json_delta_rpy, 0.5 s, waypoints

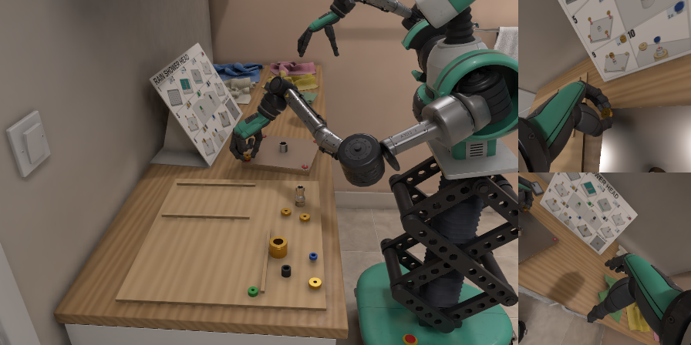R 400 -329 238, 0 0 -100, 100 0 0, 96, tips 15 -12 123, 21 106 124, 4 106 125, -13 107 122, -28 104 102. L 607 40 38, 1 -1 -100, -96 -28 0, 16, tips 15 -31 123, 23 -61 124, 5 -63 124, -9 -40 63, -21 -39 57. Base. Camera 447 1185 625, 10 -87 -49, -100 -9 -3

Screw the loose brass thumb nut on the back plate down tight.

{"right": {"position": {"x": 0.1, "y": 1.7, "z": 1.2}, "rotation": {"roll": -0.2, "pitch": -0.1, "yaw": 0.0}}, "left": {"position": {"x": -0.2, "y": 1.9, "z": -0.3}, "rotation": {"roll": 0.3, "pitch": 0.3, "yaw": -62.3}, "grip": 0.01, "thumb": {"thumb_x": 1.3, "thumb_y": -18.3, "thumb_z": -5.8}, "index": {"index_x": -0.8, "index_y": 6.4, "index_z": -1.8}, "middle": {"middle_x": 0.8, "middle_y": 8.6, "middle_z": -2.8}, "ring": {"ring_x": 0.0, "ring_y": 0.1, "ring_z": -4.3}, "little": {"little_x": 0.0, "little_y": -0.5, "little_z": -3.2}}}
